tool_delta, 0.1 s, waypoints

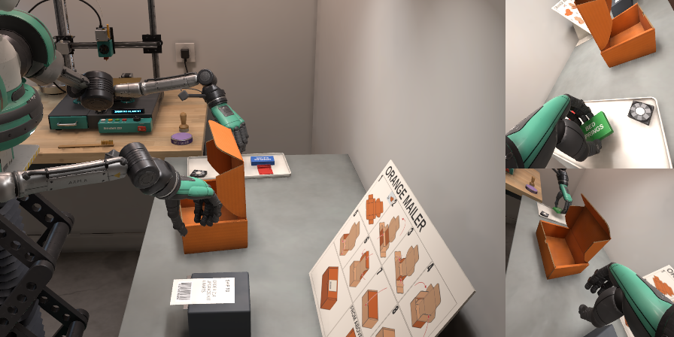R -125 571 993, 8 99 11, 62 -14 77, 30, tips 15 24 124, 21 69 126, 5 69 126, -13 70 121, -28 72 109. L -81 655 1566, -1 100 0, -66 -1 75, 40, tips 15 -19 124, 21 -73 125, 4 -74 125, -13 -74 122, -28 -70 109. Base. Camera 1571, 0 41 91, 100 1 0

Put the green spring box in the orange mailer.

R500500500499500500501t500500500i500500499m500500500l499500500 L516490442500500490486t500484497i500509498m500505499r500502499 B500501500
